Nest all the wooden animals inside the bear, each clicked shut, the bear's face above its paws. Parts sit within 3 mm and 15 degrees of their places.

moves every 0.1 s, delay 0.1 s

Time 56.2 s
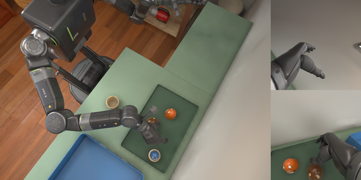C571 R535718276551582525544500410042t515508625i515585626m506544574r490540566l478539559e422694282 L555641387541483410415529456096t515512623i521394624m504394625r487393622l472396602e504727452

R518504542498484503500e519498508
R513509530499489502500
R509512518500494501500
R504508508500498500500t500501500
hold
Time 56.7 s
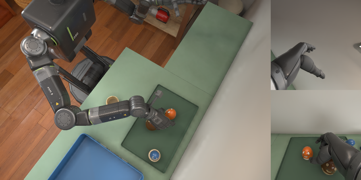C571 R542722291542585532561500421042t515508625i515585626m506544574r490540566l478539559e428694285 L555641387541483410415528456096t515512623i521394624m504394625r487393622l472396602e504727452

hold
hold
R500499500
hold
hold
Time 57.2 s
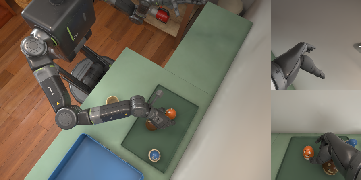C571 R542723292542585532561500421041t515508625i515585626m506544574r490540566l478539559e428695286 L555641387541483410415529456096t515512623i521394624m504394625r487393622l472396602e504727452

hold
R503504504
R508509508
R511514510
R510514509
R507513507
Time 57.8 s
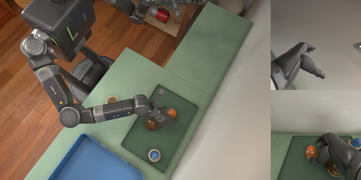C571 R546728295542585533561500421041t515508625i515585626m506544574r490540566l478539559e432697289 L555641387541483410415529456096t515512623i521394624m504394625r487393622l472396602e504727452

R505510505
R503505503
R501502502
hold
hold
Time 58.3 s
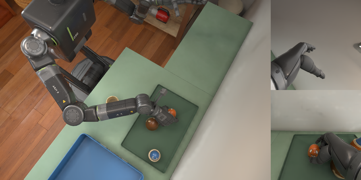C571 R548731296542585532561500421041t515508625i515585626m506544574r490540566l478539559e434698290 L555641387541483410415529456096t515512623i521394624m504394625r487393622l472396602e504727452

R499499500500499500500
hold
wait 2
Rt500503500i500496500
hold
Rt500503500i500496500
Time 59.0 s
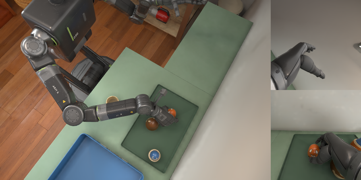C571 R548731296542585533562500421040t515509625i515584626m506544574r490540566l478539559e433698290 L555641387541483410415529456096t515512623i521394624m504394625r487393622l472396602e504727452

Rt500503500i500496500
Rt500503500i500495500
Rt500503500i500495500
Rt500504500i500494500
Rt500504500i500494500
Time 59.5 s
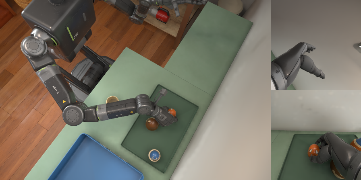C571 R548731296542585533562500421032t515514625i515577626m506544574r490540566l478539559e433698290 L555641387541483410415529456096t515512623i521394624m504394625r487393622l472396602e504727452

Rt500504500i500494500
Rt500501499i500498499
R499499501t500510498i501489497m500500499r500500499l501500499
Rt501521496i502480495m500500497r500500497l501500497
Rt502527494i503475493
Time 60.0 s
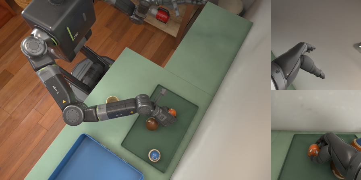C571 R548731296542585533562500421026t515517624i515571625m506544573r490540565l479539558e433698290 L555641387541483410415529456096t515512623i521394624m504394625r487393622l472396602e504727452

Rm500500497r500500497
R499493500t502527493i504475492m500500497r500500497l500500498
R499484499m500500497l501501498
R498471496500501500500m500500497r500500497l501501498
R496460491t502526494m500500497r500500497l500501498e501480493
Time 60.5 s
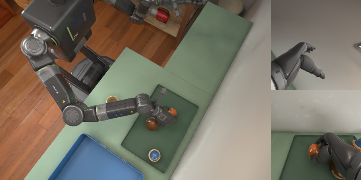C571 R548726296542585533561500421025t515518624i516571625m506544568r490540560l479540554e434696290 L555641387541483410415529456096t515512623i521394624m504394625r487393622l472396602e504727452

R494453484500502500500e499475491
R492453477500502500500m500500497r500501498l500500498
R490461470500503500500
R487472461500503500500m500501498r500501498l500501498
R485483454500504500500
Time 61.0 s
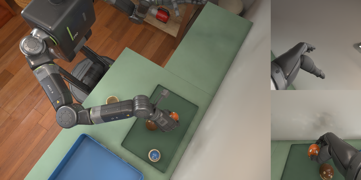C571 R544707285543585531558500419025t515518624i516571625m506544564r490541558l479541552e432687286 L555641387541483410415529456096t515512623i521394624m504394625r487393622l472396602e503727453

R484491450500505500500
R484496450500505500500m500501499r499502499
R484498450500505500500e490493493
R484499450499505500500
R484500450499505500500
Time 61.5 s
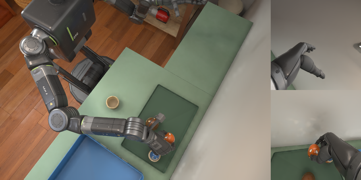C571 R537704259545585528552500414026t515518624i516571625m506546563r490543556l478542551e427683282 L555641387541483410415529456096t515512623i521394624m504394625r487393622l472396602e504727453

R485501452500505500500
R485504453500505500500
R486506459499504499500
R490507472499503499500t503527493
R494505484
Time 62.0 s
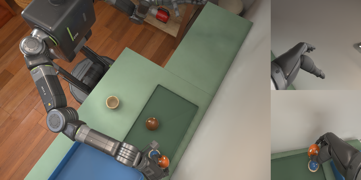C571 R530707236548585524545500411026t515518624i516571625m506546563r490543556l478542551e426681281 L555641387541483410415529456096t515512623i521394624m504394625r487393622l472396602e504727452

R498502494
R499499499
hold
hold
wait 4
R497498507
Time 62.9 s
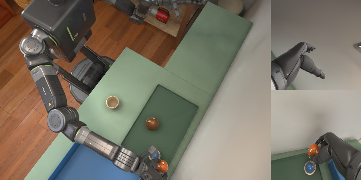C571 R529708232548585523544500410026t516518624i516571625m506546563r490543556l478542551e426682281 L555641387541483410415529456096t515512623i521394624m504394625r487393622l472396602e504727452

R493497514
R489498522
R487499525e476504492
R489500523
R492501517
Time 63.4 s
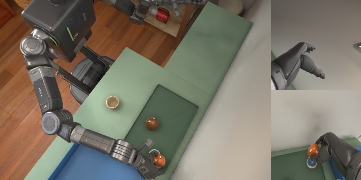C571 R525708241548585523544499410026t516518624i516571625m506546563r490543556l478542551e416684278 L555641387540483410415529456096t515512623i521394624m504394625r487393622l472396602e503727453

R495508510
R498513504
R499517501t503527493
R500518501
R500519501
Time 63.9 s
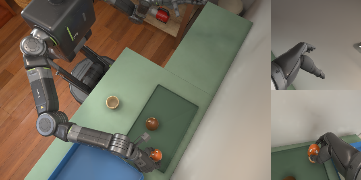C571 R523713244548585523544500410026t516518624i516571625m506546563r490543556l478542551e414687278 L555641387541483410415529456096t515512623i521394624m504394625r487393622l472396602e503727453

R500517501
R499515501
R499511501
R499510501
R499509501
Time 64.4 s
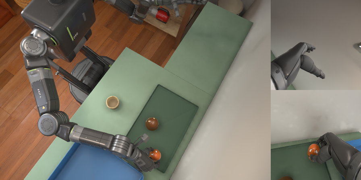C571 R523722244548585523544500410026t516518624i516571625m506546563r490543556l478542551e414690279 L555641387541483410415529456096t515512623i521394624m504394625r487393622l472396602e503727453

R499507501
hold
hold
R500495502
R500484502
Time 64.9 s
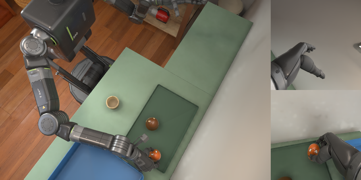C571 R523723244549584523544499410026t518518624i517571625m506546563r490543556l478542551e414691279 L555641387541483410415529456096t515512623i521394624m504394625r487393622l472396602e503727453

R499470502
R496461505500498500500
R485468518500492500500e483487492
R474482531500486500500
R467493538500482501500
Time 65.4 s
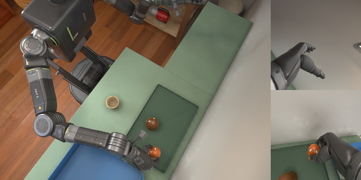C571 R518710250545585528553499415026t517518624i516571625m506546563r490543556l478542551e407686276 L555641387540483410415529456096t515512623i521394624m504394625r487393622l472396602e504727453

R466496541500480500500
R465497542501479500500
R465498543501479500500
R466497543501479500500
R466498543501479500500
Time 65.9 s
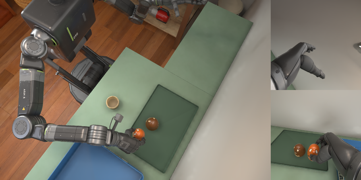C571 R500709271533585541579500438026t517518624i516571625m506546563r490543556l478542551e388685274 L555641387540483410415529456096t515512623i521394624m504394625r487393622l472396602e504727453

R466498543501480500500t500526494
R466498543500480500500e472489502
R467497542500480500500
R468497540501480500500
R474498533501484501500
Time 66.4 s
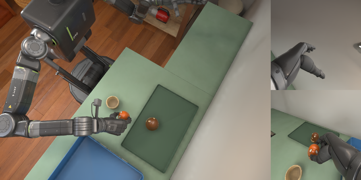C571 R483708292517585550595499468026t516518624i516571625m506546563r490543556l478542551e374681275 L555641387540483410415529456096t515512623i521394624m504394625r487393622l472396602e503727453

R483498523500489501500
R491499513500494500500
Rt503527493
R499499502
hold
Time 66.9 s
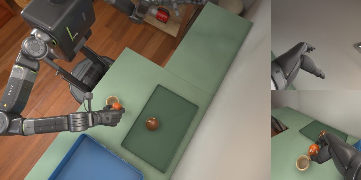C571 R478708298512585551598500478026t516518624i516571625m506546563r490543556l478542551e371680276 L555641387541483410415529456096t515512623i521394624m504394625r487393622l472396602e503727453

hold
hold
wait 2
R496498508
R491497515
R486498523
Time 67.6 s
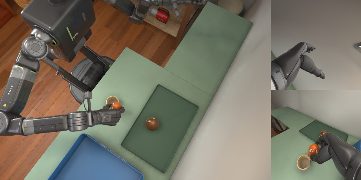C571 R476708301512585552598500478026t516518624i516571625m506546563r490543556l478542551e369679276 L555641387541483410415529456096t515512623i521394624m504394625r487393622l472396602e503727453

R483498528
R485500525
R489502519
R494505510
R498507504
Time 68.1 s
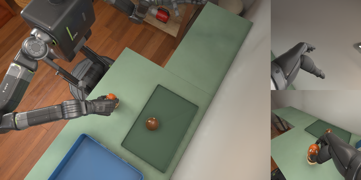C571 R470709311512585551597500478026t516518624i516571625m506546563r490543556l478542551e363675278 L555641387541483410415529456096t515512623i521394624m504394625r487393622l472396602e503727453

R500509501
R500511501
R500514501
R500516501
R500518501
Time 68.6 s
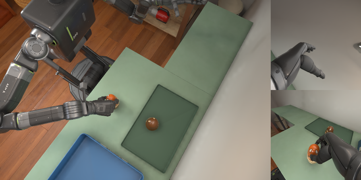C571 R470715311512585552598500478026t516518624i516571625m506546563r490543556l478542551e363676278 L555641387541483410415529456096t515512623i521394624m504394625r487393622l472396602e503727453

R500518501
R500514501
R500508501
R500503501
R500500501
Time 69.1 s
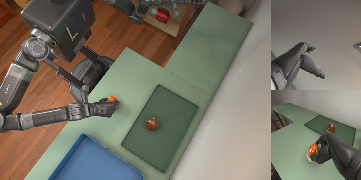C571 R470723311512585552598500478026t516518624i516571625m506546563r490543556l478542551e363678278 L555641387541483410415529456096t515512623i521394624m504394625r487393622l472396602e503727453

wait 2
R500499501t501514498i501487497
R500500501t500499500i500499500
R500499501i500501500
Rt500499500i500501500
R499497501t500499500i500502500
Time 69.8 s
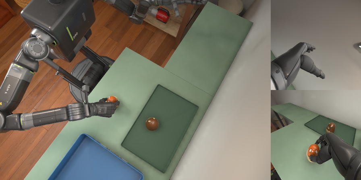C571 R470723311512585552598500478029t516515624i516573625m506546563r490543556l478542551e363678278 L555641387541483410415529456096t515512623i521394624m504394625r487393622l472396602e503727453

R500494501t500498500i500502500
R501486500t499493500i500509500m500499504r500500503l500499503
R504478498500501500500t499489500i499514500m500498507r500499504
R515477489501505500500t499490500i499513500m500498507r500498507l501498506
R529482479502510500500m500499507
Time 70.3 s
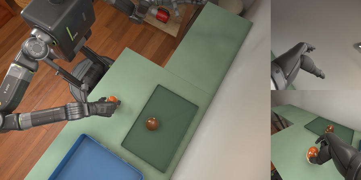C571 R471717310513585552597500477043t516507624i516585626m506544568r490542559l478541554e364677278 L555641387541483410415529456096t515512623i521394624m504394625r487393622l472396602e503727453

R539490471502514500500t500498500r500500503l500500503
R544497468502515499500m500500503r500500502l500500502e533516494
R544500467502516499500r500500502l500500502
R545500466502516499500
R544501467501516499500r500500502
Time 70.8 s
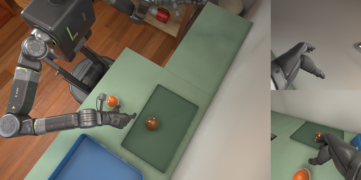C571 R494713293527582550588501452048t515503624i515590626m506543574r490541565l478540559e382686275 L555641387541483410415529456096t515512623i521394624m504394625r487393622l472396602e504727452

R545503467501517498500
R543507469501516498500
R540511472501515498500m500500501
R529516483500510499500
R517517495499506499500
